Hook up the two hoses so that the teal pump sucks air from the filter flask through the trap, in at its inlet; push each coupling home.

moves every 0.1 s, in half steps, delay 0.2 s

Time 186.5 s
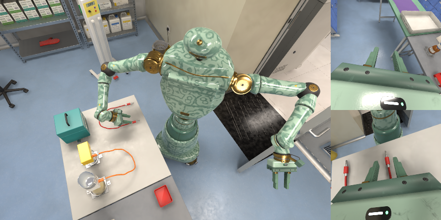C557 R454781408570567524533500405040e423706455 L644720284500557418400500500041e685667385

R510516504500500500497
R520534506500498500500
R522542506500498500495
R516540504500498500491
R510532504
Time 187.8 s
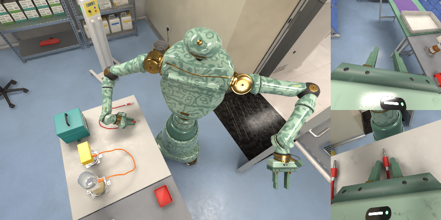C557 R458793409570567525534500406023e426713454 L644720284500557418400500500041e685667385

R500498500500500500477
hold
hold
hold
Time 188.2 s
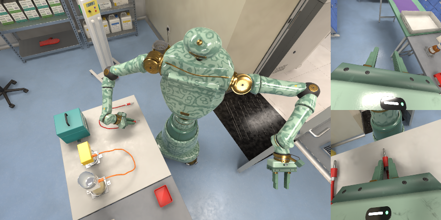C557 R458792409570567525534500406014e426713454 L644720284500557418400500500041e685667385

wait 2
R500478498500504498500
R500458494500508496500
R500456490502518492500
R500464486504528486500
R498470486504534482500
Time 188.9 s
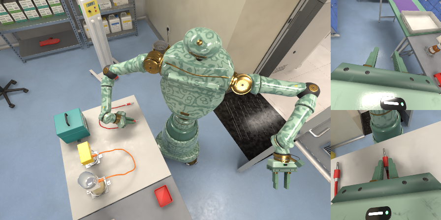C557 R458787408572566522530500405014e425709456 L644720284500557418400500500041e685667385

R496472484502536482500
R498474482500536484500
R496476480498538484500
R494476478498538484500
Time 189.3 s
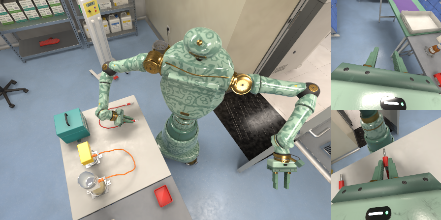C557 R458780404583555502503500400014e424706460 L644720284500557418400500500041e685667385

R494476476498538484500e503490526
R492476476498536486500e505492526
R490478476496536486500e504488524
R491480474494538488500e504488524
